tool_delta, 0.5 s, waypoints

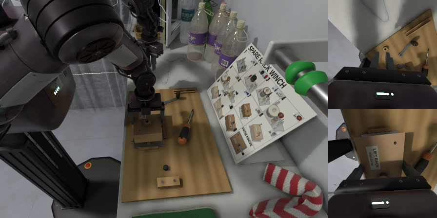R -64 547 466, 0 100 0, 100 0 9, 104. L -59 471 729, 0 100 0, 82 0 -58, 19. Base. Camera 626, 0 72 69, 100 0 0

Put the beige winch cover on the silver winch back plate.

R500500512500500500490 L500500500500500500500 B500500500
